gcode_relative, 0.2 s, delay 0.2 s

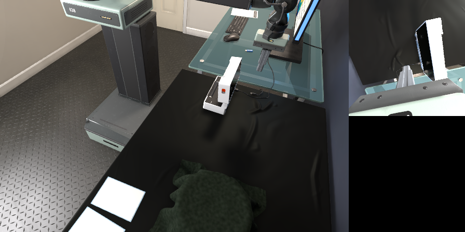R 81 829 197, 0 0 -100, -1 -100 0, 0. Camera 870 798 689, -60 -27 -75, -42 91 1

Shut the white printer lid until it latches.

G91 G1 X0.0 Y0.0 Z-19.9 A0.0 B0.0 C0.0 S0.2
